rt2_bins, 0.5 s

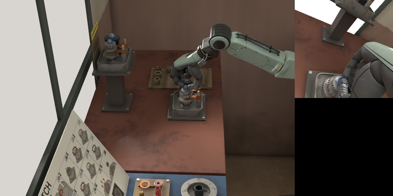R 516 134 107, 0 1 -100, 99 -16 0, 8, tips 21 36 130, 24 72 132, 8 54 75, -13 52 66. Base. Camera -75 1550 1079, 39 -74 -55, -90 -44 -5

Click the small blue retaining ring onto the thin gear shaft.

0 129 129 126 128 128 128 235 127 118 133 126 138 133 128 128 128 128 128 128 128 128 128
